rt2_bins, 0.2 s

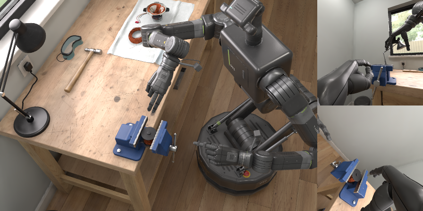R 503 21 1045, 31 -16 -94, 70 70 11, 96, tips 15 -12 123, 24 105 125, 6 106 125, -10 40 66, -22 39 59. L 402 234 909, 43 -77 -46, -74 -1 -67, 0, tips 33 -78 94, 29 -110 121, 5 -40 64, -10 -38 59, -22 -37 55. Camera 766 787 2085, -20 -57 -80, -90 42 -8

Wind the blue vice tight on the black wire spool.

1 128 128 128 128 128 128 0 128 128 128 128 128 128 128 128 128 128 128 128 128 128 128 128 128 128 128 128 128 255 128 128 128 128 128 128 128 128 128 128 128 128 128 128 128
